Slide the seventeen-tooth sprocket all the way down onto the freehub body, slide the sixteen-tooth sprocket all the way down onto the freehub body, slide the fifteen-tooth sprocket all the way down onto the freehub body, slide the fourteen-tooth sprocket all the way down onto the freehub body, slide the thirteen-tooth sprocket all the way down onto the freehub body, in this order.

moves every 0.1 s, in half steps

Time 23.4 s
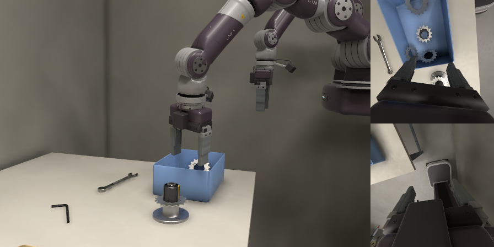C508 R566527529500600499535500594094e611420548 L504551451501598521576512437077e552447454

L530512624536472486500
L528524613535476484500
L525532601532480484500
L518532572524488489500
L512528545515494493500
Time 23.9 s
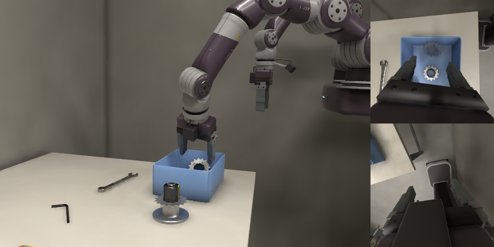C508 R566527529500600499535501594094e611420548 L510557478507588547589515457077e549452460

L507518522
L505508511503500501500
hold
L504500502
hold
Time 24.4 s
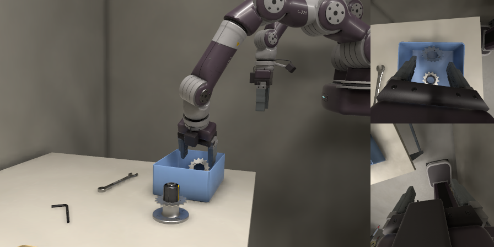C508 R566527529500600499535501594094e611420548 L511560481508587549589516458077e548455461

hold
hold
L503508505
L503518512501500502497
L505528518
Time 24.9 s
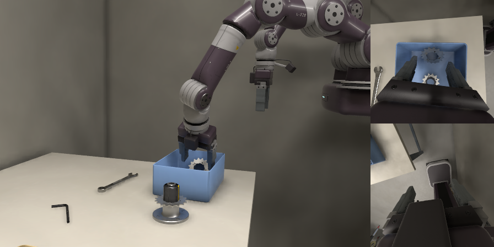C508 R566527529500600499535501594094e611420548 L511563482507587550589516458074e547457461

L504534521501500502500
L504534521
L505528518
L505514511
L502502503
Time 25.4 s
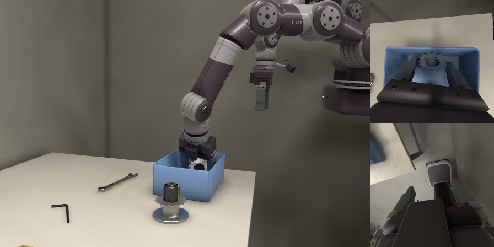C508 R566527529500600499535501594094e611420548 L511570486507586550589517458074e545463464

hold
L503498501500500500483
hold
hold
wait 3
L499480491499502503500
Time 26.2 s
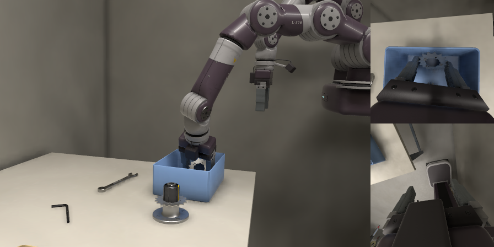C508 R566527529500600499535501594094e611420548 L511570486507586550589517458067e545463464

L496460479496506505500
L492446458490514511500
L487442439486524519500
L482444428480532525500
L479446420477538527500
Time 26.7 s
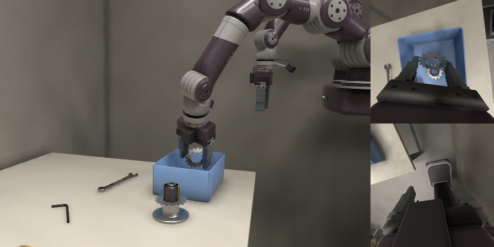C508 R566527529500600499535501594094e611420548 L508558474502591541578524442067e549451460

L479454416475540528500
L477460413474542529500
L476472411472542530500
L475482409473544532500
L475492409473544532500
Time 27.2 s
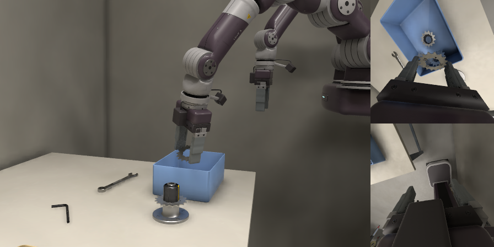C508 R566527529500600499535501594094e611420548 L501550451488597521543524413067e554444454

L473498410471544533500
L474504412471544533500
L474508412472544530500
L477516420474540529500
Re499504498 L480522432477534524500e500530464
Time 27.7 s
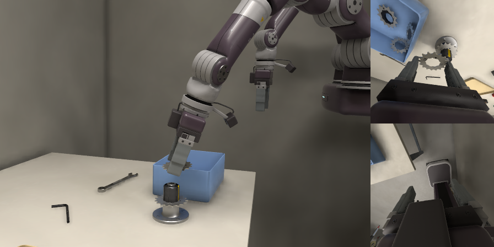C508 R566527529500600499535501594094e611420548 L493552428467594508500508400067e557448445

L488524455485522517500
L495524477490512511500
L499516491
L502508499
hold
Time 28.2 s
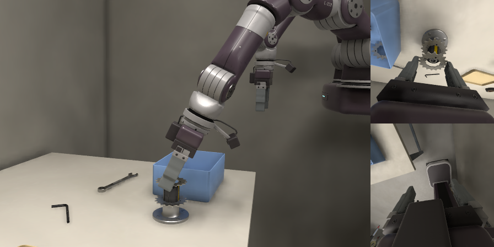C508 R566527529500600499535501594094e612420548 L491557421459591504489500401067e556453441

hold
L503498501
hold
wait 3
L503500501500502500500
L504502502500504500500
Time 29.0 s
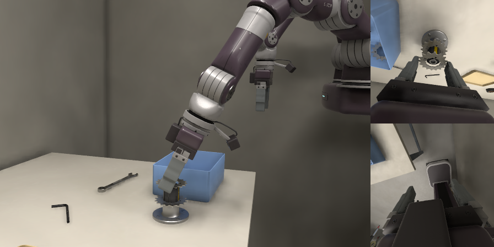C508 R566527529500600499535501594094e612420548 L491558421460591505488500401067e556454441

L504504502500504500500
L503504501
L503502501
L503502501
L504502502500498500500
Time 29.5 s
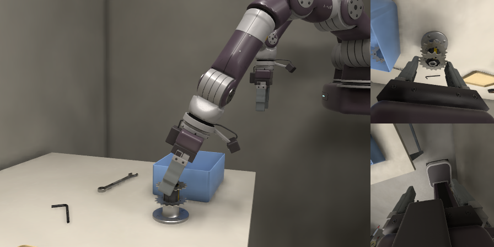C508 R566527529500600499535501594094e612420548 L491559421460591505487500401067e556455440

L503502501500496500500
L503502501500494500500
hold
L504498502
L504498502500502500500
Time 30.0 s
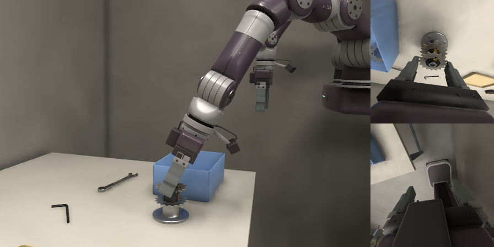C508 R566527529500600499535501594094e612420548 L491560421460591504490500401067e556455441

hold
hold
hold
L504502502
L504506502
L503510501
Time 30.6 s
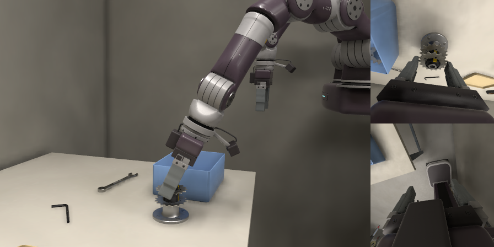C508 R566527529500600499535501594094e612420548 L491562421460591504489500401067e556456440

L503512501
L501510502
L502508503
L504506502
hold
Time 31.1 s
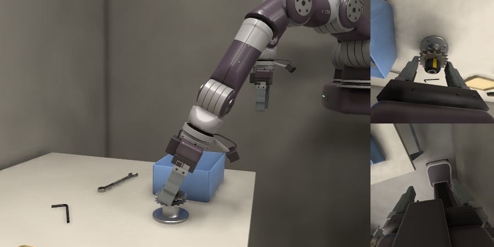C508 R566527529500600499535501594094e612420548 L491565421460591504489500401067e555459440

L503500501
hold
hold
hold
L501496502500500500506
hold
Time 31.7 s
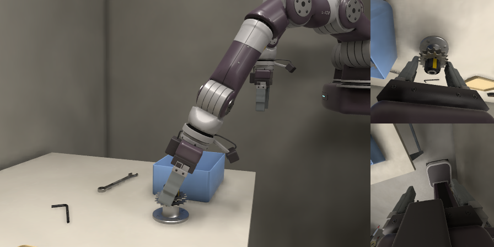C508 R566527529500600499535501594094e612420548 L491565421460592505489500401067e555460440

L504494502500500500510
L504488502499500503505
L501484502
L498482501500500500500
L497486502
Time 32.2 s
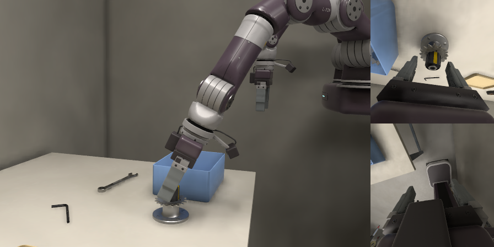C508 R566527529500600499535501594094e612420548 L491562421459591504489500401072e555458440

hold
L503498501500500500469
L503500501
L504504502
L504510502
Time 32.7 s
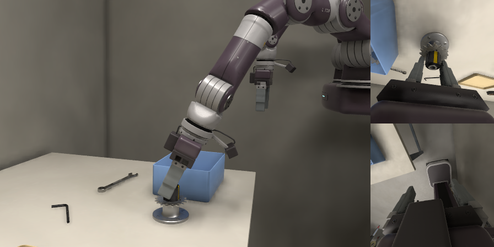C508 R566527529500600499535501594094e612420548 L491563421460591504489500401041e555458440

L503512501
L501510502
L501504502
hold
hold
hold
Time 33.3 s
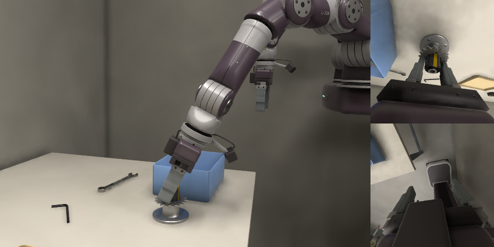C508 R566527529500600499535501594094e612420548 L490565421460591504489500401041e555460440

L504478502
L504454502497502499500
L505428508489508498500
L512422518484516494500
L516434532474524489500
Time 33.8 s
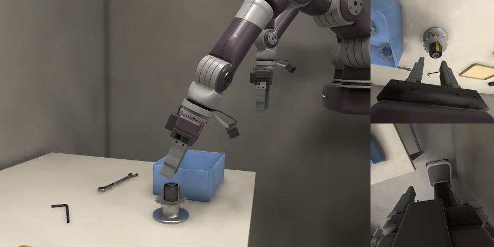C508 R566527529500600499535500594094e612420548 L492551423462593500481492402041e557448444

L519456545463532483504
L521480555458538482500
L523496557456540481510
L522506560454544480500
L521510558451546479508
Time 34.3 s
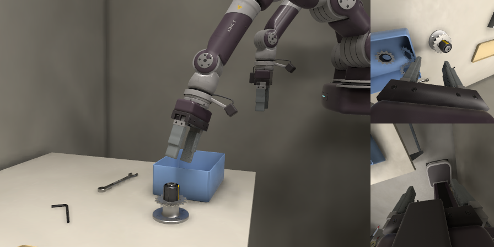C508 R566527529500600499535500594094e612420548 L497549438473593475444464426063e555440460

L520512556452544477500
L520514556450546475508
L516518554449546473500
L516522554449546473503
L515522550451544472500
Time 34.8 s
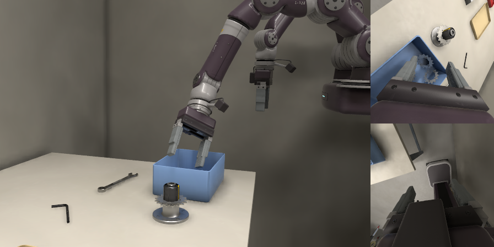C508 R566527529500600499535500594094e612420548 L502554452477580445412459476074e552448480

L514524548451544472500
L512526540454542473500
L509530532458540475500
L501526516468528483500
L499522503479516490500
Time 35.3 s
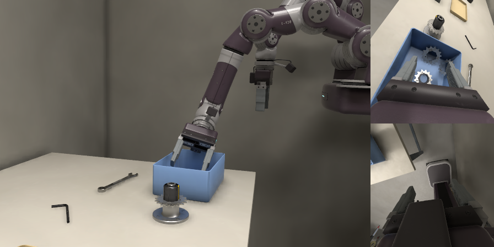C508 R566527529500600499535501594094e612420548 L503561459471562427404479520074e550462494

L500514496491508497500
L500506496497504499500
L502502496
hold
hold
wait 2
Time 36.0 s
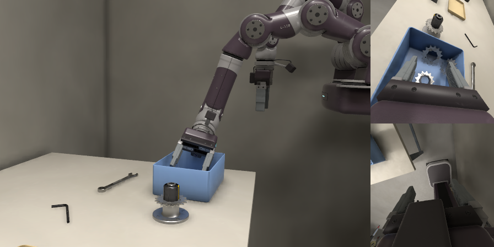C508 R566527529500600499535501594094e612420548 L503563458470560426405480523074e549466495

L499502491498504494500
L495508482497510488496
L493514471496512483500
L491516468495510484500
L491518468495506489500
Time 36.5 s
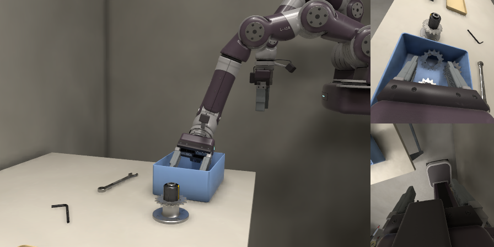C508 R566527529500600499535501594094e612420548 L501567453471562427405492530070e548469490

L492520472
L495510484
L501502494
hold
hold
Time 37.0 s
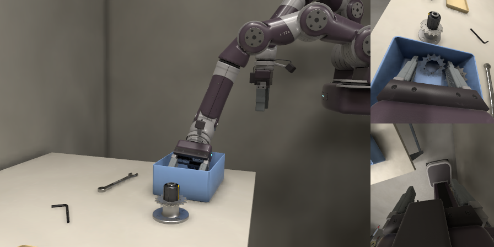C508 R566527529500600499535501594094e612420548 L499570449472562426405494531070e547472487

hold
L501498502500502500483
hold
L504496502
hold
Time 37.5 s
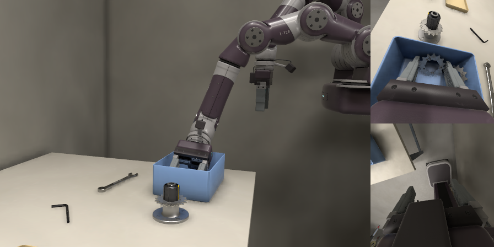C508 R566527529500600499535501594094e612420548 L499570449471562427405494532062e547472487

L503496501
hold
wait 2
L505478508502500496500
L509458513504500488500
L510440512513502475500
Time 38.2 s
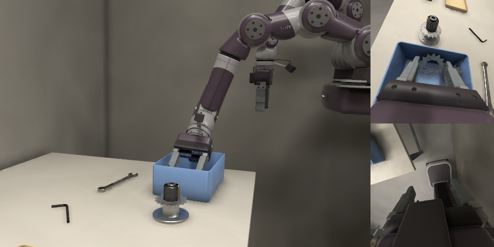C508 R566527529500600499535501594094e612420548 L500566450473564428405497532062e547467488

L512432504524504463500
L508436483537508457500
L501448461546512456500
L495466441552516462500
L488482429555518471500
